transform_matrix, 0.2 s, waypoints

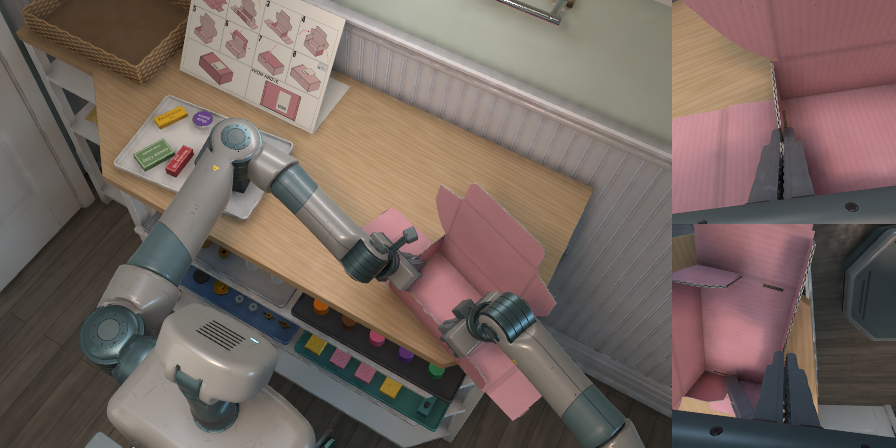R 472 -213 964, 17 34 -92, -96 26 -8, 3. L 614 -79 880, 61 -22 -76, -34 -94 0, 2. Base. Camera -109 -291 2224, 45 27 -85, 54 -84 2
right matrix: -0.208 -0.963 0.170 0.472 -0.904 0.256 0.342 -0.213 -0.373 -0.082 -0.924 0.964; gripper: 0.003
left matrix: 0.718 -0.339 0.608 0.614 -0.257 -0.941 -0.221 -0.079 0.647 0.002 -0.763 0.880; gripper: 0.002
base: 0.000 0.000 0.000

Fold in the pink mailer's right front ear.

right matrix: 0.078 -0.976 0.205 0.441 -0.860 0.038 0.509 -0.268 -0.504 -0.216 -0.836 0.969; gripper: 0.000
left matrix: 0.719 -0.340 0.606 0.613 -0.259 -0.941 -0.220 -0.080 0.645 0.001 -0.764 0.869; gripper: 0.000
